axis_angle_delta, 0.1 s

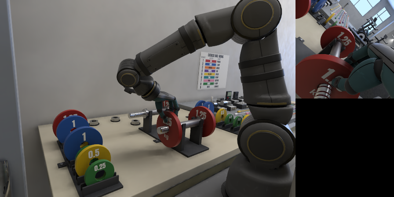R 331 49 133, -4 -28 -96, -12 -95 28, 11, tips 14 26 105, 20 49 106, 6 51 106. Base. Camera -88 439 301, 80 -57 -18, -57 -82 4

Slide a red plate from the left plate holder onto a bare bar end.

position: 0.0 -3.2 0.1; rotation: -1.00 -0.05 -0.04 0.2; gripper: 0.0; thumb: 0.2 1.9 -0.7; index: -0.1 -0.7 -0.3; middle: -0.1 -0.6 -0.3
